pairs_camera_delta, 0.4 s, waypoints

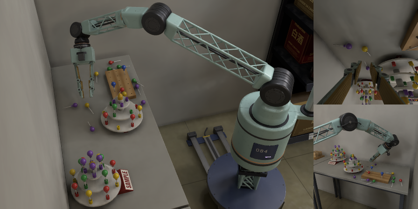R -376 -60 1937, 10 99 -2, 99 -10 3, 33. Base. Camera 1397, 0 -72 -69

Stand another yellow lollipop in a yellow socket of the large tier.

position x=-9 y=+46 z=+51 rotation rx=-5.3 ry=-6.0 rz=-2.6 | base forward=+0 left=+0 turn_left=+0.0
